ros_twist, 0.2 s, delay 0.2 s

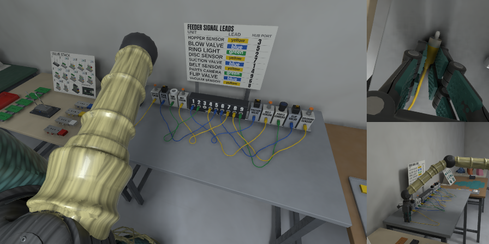R 842 242 19, 0 0 -100, 16 -99 0, 14. Base. Camera 114 -407 722, 64 30 -70, 37 -93 -7

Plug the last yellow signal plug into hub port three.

twist: {linear: {x: -0.063, y: 0.002, z: 0.028}, angular: {x: 0.00, y: 0.00, z: 0.00}}
gripper: {position: 0.000}
cmd_vel: {linear: {x: 0.000, y: 0.000}, angular: {z: 0.00}}
